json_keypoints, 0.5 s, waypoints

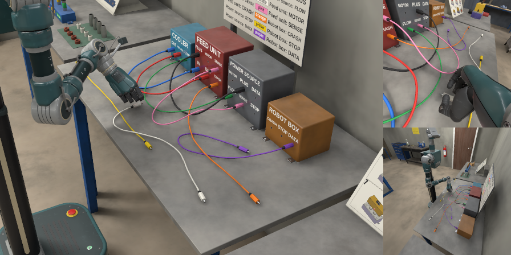R 390 -70 32, 42 6 -90, 15 -99 0, 7, tips 18 31 105, 18 62 106, 7 43 73, -10 40 65, -21 39 59. Base. Camera -196 -1547 989, 39 72 -57, 88 -48 0
{"arm": {"points": [339.5, -77.4, 140.6, 388.2, -56.5, 32.1, 392.0, -82.8, 32.0], "thumb": [17.9, 31.4, 104.7], "index": [18.2, 62.5, 106.0], "middle": [6.5, 43.5, 72.8], "ring": [-9.9, 40.0, 64.8], "little": [-21.2, 39.2, 58.6]}, "base": [0.0, 0.0, 0.000]}

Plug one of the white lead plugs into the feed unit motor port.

{"arm": {"points": [350.8, -77.2, 134.6, 399.5, -54.6, 26.2, 403.6, -84.0, 26.0], "thumb": [17.7, 29.1, 105.4], "index": [17.8, 64.9, 107.4], "middle": [6.5, 43.5, 74.3], "ring": [-9.9, 40.1, 66.4], "little": [-21.1, 39.4, 60.1]}, "base": [0.0, -0.1, 0.000]}
